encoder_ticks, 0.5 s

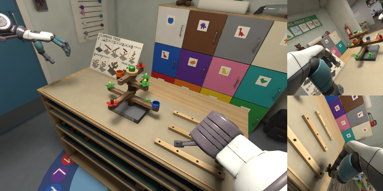R joints 149 73 -107 129 -128 87 -136, 667 -401 114, 2 -50 -87, 100 5 0, 0, tips 21 43 153, 24 70 155, 9 56 79. L joints 131 83 -78 93 127 -54 -39, 746 487 244, 31 -29 -91, -66 62 -42, 74, tips 22 -11 153, 34 -105 155, 9 -105 155. Torso joints 271. Base. Camera 277 -255 572, 73 34 -59, 46 -88 7
3745,2873,833,3515,594,3035,497,0,21,43,153,24,70,155,9,56,79,3538,2991,1160,3110,3494,1428,1601,74,22,-11,153,34,-105,155,9,-105,155,271,0,0,2048

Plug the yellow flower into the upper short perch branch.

3784,2707,866,3487,684,3119,587,0,23,52,150,25,61,152,9,56,79,3539,2991,1161,3110,3494,1427,1602,74,21,-11,153,34,-105,155,9,-105,155,270,0,0,2048
